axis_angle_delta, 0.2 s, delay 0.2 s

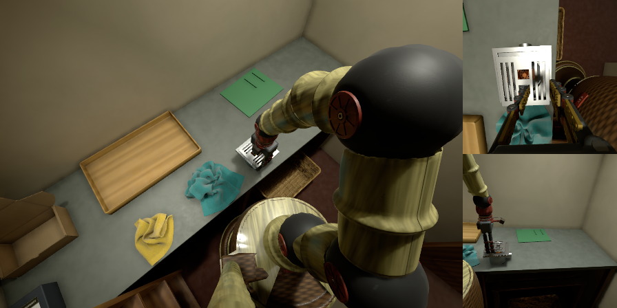R 373 23 134, 5 -5 -100, -81 -59 -1, 45. Base. Head -6 65. Camera 36 186 927, 42 -5 -91, -11 -99 0

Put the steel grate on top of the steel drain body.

position: 0.1 0.0 0.1; rotation: 0.07 -1.00 0.04 0.3; gripper: 3.7
base: 0.0 0.0 0.0
